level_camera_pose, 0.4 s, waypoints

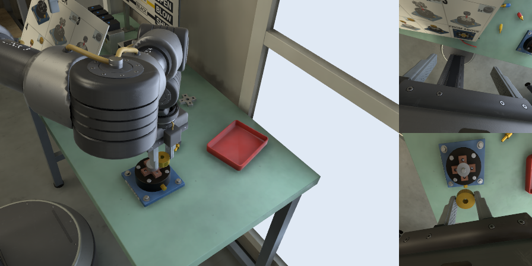R -44 618 551, 0 100 0, 71 0 70, 35. L -352 398 857, 0 100 0, 63 0 -78, 110. Camera 749, 5 70 72, 100 -7 0
R489654388500600500571500570035 L412600464500600500563500422110

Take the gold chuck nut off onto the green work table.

R494659381500600500595500530025
